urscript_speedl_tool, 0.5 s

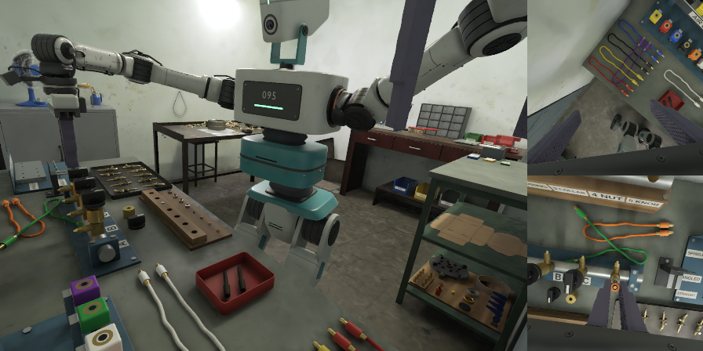R -469 222 657, 0 100 0, -66 0 75, 15. L 207 20 278, 0 100 0, -100 0 0, 128. Base. Camera 1195, 2 32 95, 100 -8 0

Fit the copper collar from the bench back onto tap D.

speedl(in_tool([0.000, 0.001, 0.042, 0.00, 0.00, 0.00]), a=5) # right
rq_move(255) # right
speedl(in_tool([0.000, 0.000, 0.000, 0.00, 0.00, 0.00]), a=5) # left
rq_move(0) # left
set_base([0.000, 0.000, 0.000])
